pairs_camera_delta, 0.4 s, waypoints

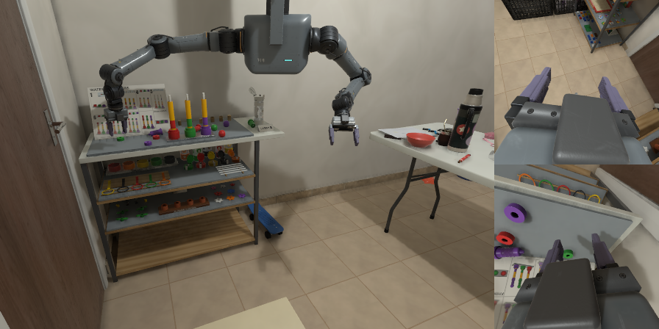R -643 -164 1355, -17 81 56, -70 30 -65, 57. L 429 -100 1198, -9 89 -45, -99 -4 11, 94. Base. Camera 1326, 0 -91 -41

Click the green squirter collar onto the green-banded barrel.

R: position x=-53 y=-25 z=+64 rotation rx=-6.8 ry=-0.1 rz=-7.8 | L: position x=+0 y=+0 z=+1 | base forward=+0 left=+0 turn_left=+0.0
